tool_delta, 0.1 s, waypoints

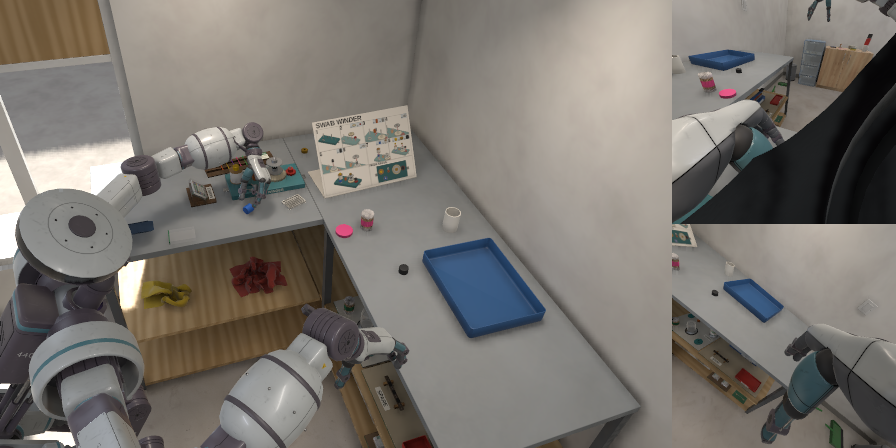R 115 1073 731, 0 100 0, 88 0 48, 119, tips 21 -14 152, 30 130 154, 6 130 155. L -277 1329 1647, -35 82 -46, -79 0 61, 28, tips 21 -25 153, 22 -91 155, 8 -54 93. Base. Camera 1387, 3 66 75, 100 -4 0

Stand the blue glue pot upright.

R500500500t500500500 L496499505500500499501t500500500i500500500m500500500 B500500500
